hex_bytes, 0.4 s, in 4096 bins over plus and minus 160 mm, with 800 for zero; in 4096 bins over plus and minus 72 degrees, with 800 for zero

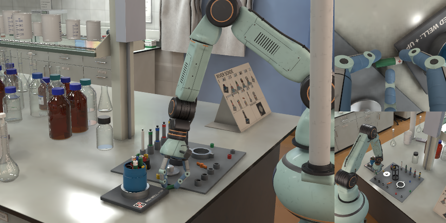R 9 620 1318, -16 95 -26, -98 -14 10, 34, tips 0 -25 147, 22 13 147, -22 12 146. Base. Camera 1446, 0 27 96, 100 -1 0

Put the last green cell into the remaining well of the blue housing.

8107AB845800800800C24800800800800800800800800800800800800
